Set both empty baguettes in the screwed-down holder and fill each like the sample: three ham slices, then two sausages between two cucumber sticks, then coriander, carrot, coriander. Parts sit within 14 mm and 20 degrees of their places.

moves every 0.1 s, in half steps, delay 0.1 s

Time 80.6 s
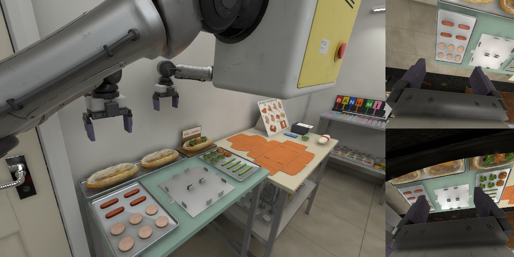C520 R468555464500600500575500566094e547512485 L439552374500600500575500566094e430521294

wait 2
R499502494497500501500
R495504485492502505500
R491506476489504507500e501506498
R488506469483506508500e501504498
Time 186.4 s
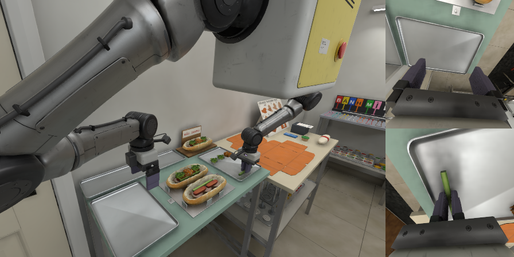C520 R570625442500600500433500574011e635534464 L463589371500600500567500425094e436530295

R500496500
R500474500
R497450498
R482432487
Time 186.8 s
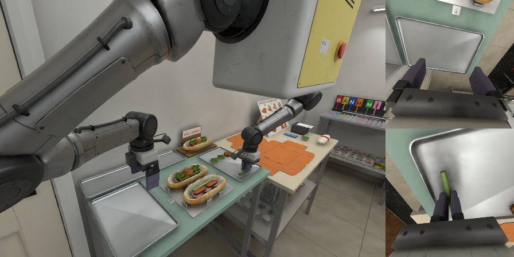C520 R570621442500600500433500574009e636532466 L463589371500600500567500425094e436530295

R465430469
R443450448
R425476435
R418492428
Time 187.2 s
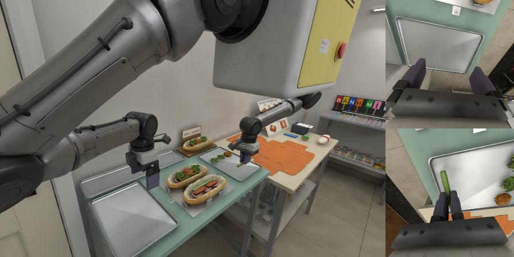C520 R563609436500600500433500574009e634534465 L463589371500600500567500425094e436530295

R419500429
R421502430
R419502429
R419502429
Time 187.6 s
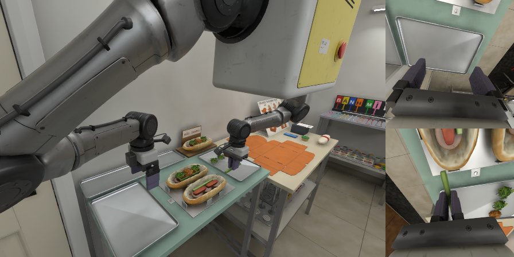C520 R546608421500600500433500574009e618549457 L463589371500600500567500425094e436530295

R421502430500502500500
R423502434e416538453
R430502438
R442500450
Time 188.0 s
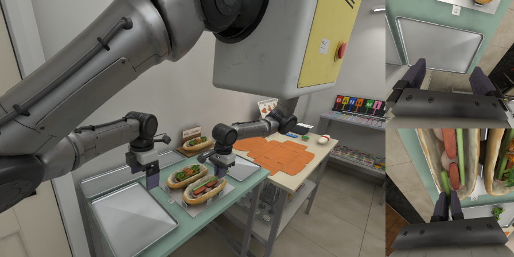C520 R529609406500600500434500575009e600560446 L463589371500600500567500425094e436530295

R458500462
R478500479
R493500493
hold
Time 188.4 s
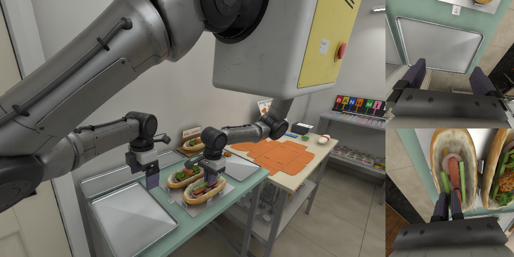C520 R519609397500600500433500575009e590563439 L463589371500600500567500425094e436530295

hold
R500516500
R499530502
R502534501
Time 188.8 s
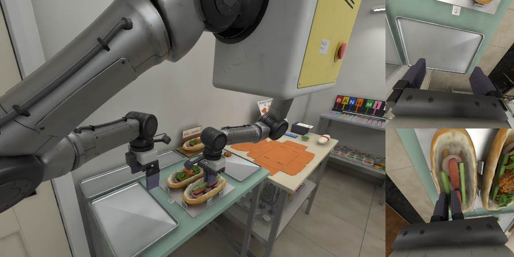C520 R519611397500600500433500575009e590563438 L463589371500600500567500425094e436530295

R502526501
R500518500
R500510500500500500504
hold
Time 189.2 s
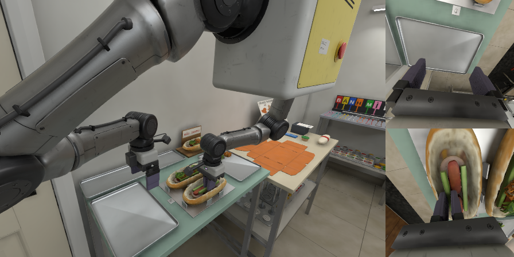C520 R519616397500600500434500575009e590563438 L463589371500600500567500425094e436530295

hold
R500500500
R500498500
R501476503
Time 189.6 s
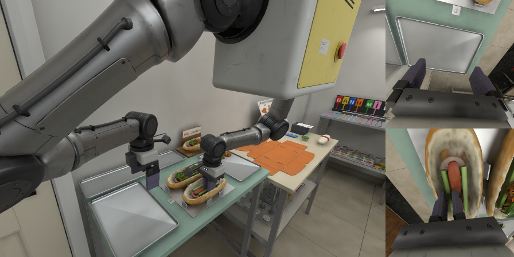C520 R519616397500600500434500575013e590563438 L463589371500600500567500425094e436530295

R503456514500500500527
R508458547 L500500500
R515472582
R520484604
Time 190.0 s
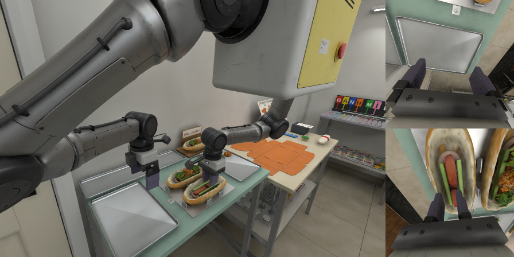C520 R520610401500600500433500575031e592562442 L463589371500600500567500425094e436530295

R523496611
R522500612
R522500612
R522502612
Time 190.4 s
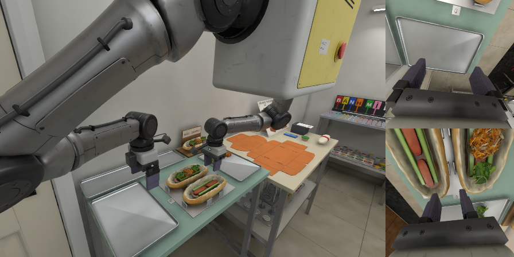C520 R525608427500600500434500575040e602553459 L463589371500600500567500425094e436530295

R522504612
R521508607
R520512597
R516514580
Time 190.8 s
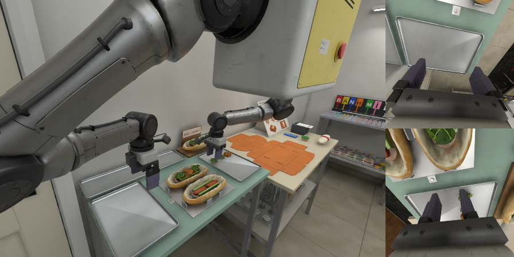C520 R529609448500600500433500575040e607546466 L463589371500600500567500425094e436530295

R513512560
R506508532
hold
R500500500
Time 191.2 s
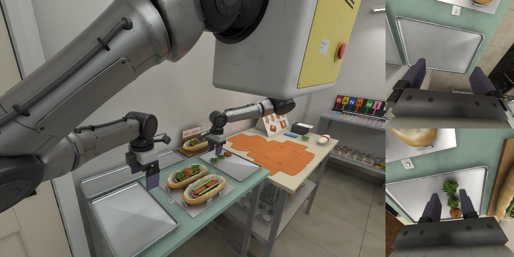C520 R532611461500600500434500575040e610542470 L463589371500600500567500425094e436530295

hold
R500504500
R503528499
R506552499500498500500
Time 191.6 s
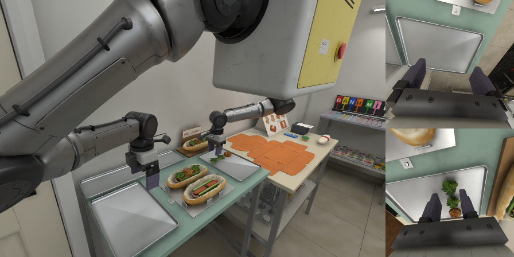C520 R532612461500600500434500575040e610543470 L463589371500600500567500425094e436530295

R503556499
R502548501
R500532500
R503520499
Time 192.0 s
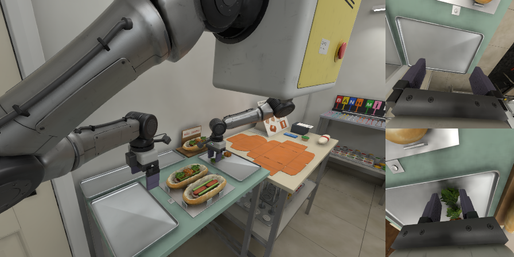C520 R533623462500600500433500574040e608546467 L463589371500600500567500425094e436530295

hold
R500502500
R498500499500500500497
hold
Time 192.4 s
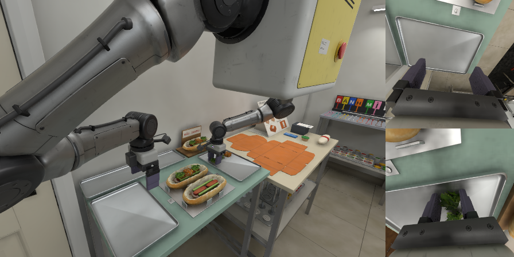C520 R533625461500600500433500574040e608546467 L463589371500600500567500425094e436530295

hold
hold
R500498500500500500497
hold
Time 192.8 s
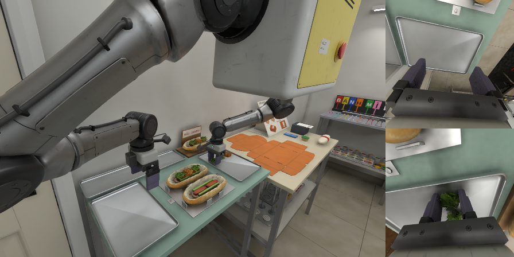C520 R533625461500600500433500574037e608546467 L463589371500600500567500425094e436530295

R500500500500500500497
hold
R500500500500500500497
hold
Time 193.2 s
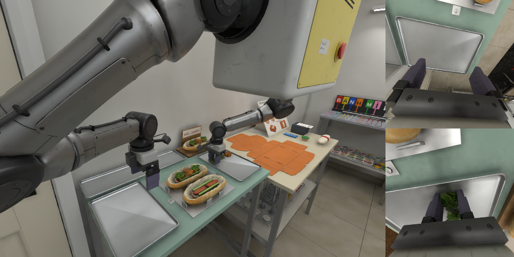C520 R533625461500600500433500574031e608546467 L463589371500600500567500425094e436530295

R500496500500500500497
R500476500500500500497
R499450497500500500497
R496432479500500500497
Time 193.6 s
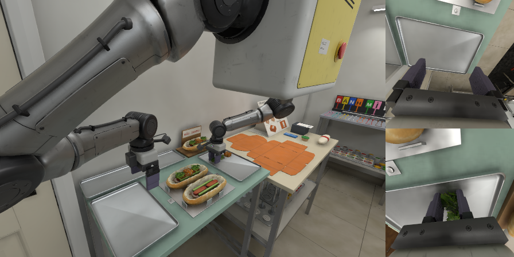C520 R533623461500600500433500574030e608546467 L463589371500600500567500425094e436530295

R495428455500500500497
R489450427500500500497
R488476408
R486494397498500499497
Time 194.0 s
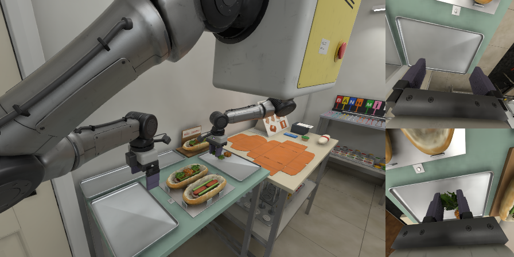C520 R531609453500600500433500574029e610545468 L463589371500600500567500425094e436530295

R486500397
R485502399
R485504399
R487504403
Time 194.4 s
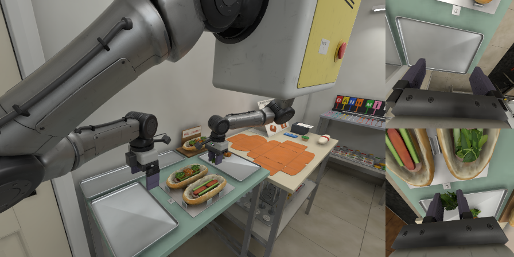C520 R528608428500600500433500574029e603554456 L463589371500600500567500425094e436530295

R487502410
R491500426
R493500446
R496500472
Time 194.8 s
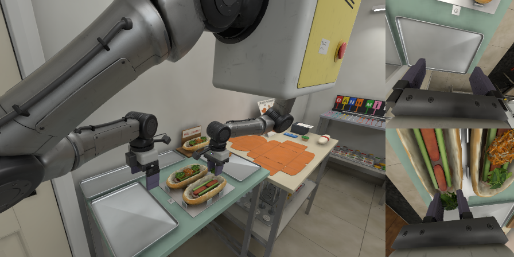C520 R526609412500600500433500574029e599559448 L463589371500600500567500425094e436530295

hold
R500500500
hold
R500502500
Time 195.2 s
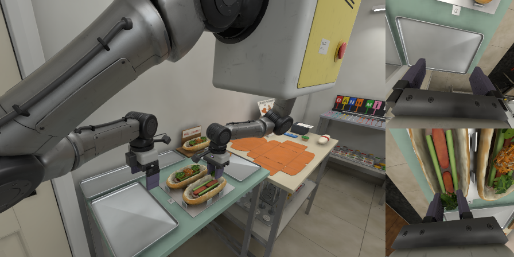C520 R526609408500600500433500574029e598560446 L463589371500600500567500425094e436530295

R500514500
R500526500500502500500
R500530500
R497526501
